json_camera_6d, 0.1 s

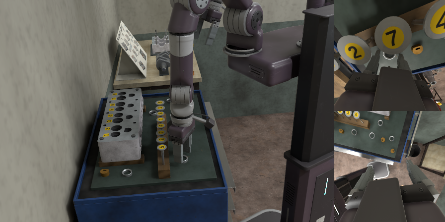R 144 -295 1473, -29 91 31, -44 -41 80, 94. L 52 140 1180, 4 87 50, 47 -46 76, 50. Base. Camera 736, -8 -87 -48
{"right": {"position": [0.144, -0.295, 1.473], "rotation": [-0.852, -0.093, -0.515, -0.439, -0.410, 0.800], "gripper": 0.094}, "left": {"position": [0.052, 0.140, 1.180], "rotation": [-0.881, -0.209, 0.424, 0.471, -0.455, 0.755], "gripper": 0.050}, "base": [0.000, 0.000, 0.000]}

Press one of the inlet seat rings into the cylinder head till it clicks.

{"right": {"position": [0.143, -0.295, 1.473], "rotation": [-0.852, -0.093, -0.515, -0.439, -0.410, 0.800], "gripper": 0.094}, "left": {"position": [0.051, 0.148, 1.184], "rotation": [-0.881, -0.209, 0.424, 0.471, -0.454, 0.756], "gripper": 0.050}, "base": [0.000, 0.000, 0.000]}
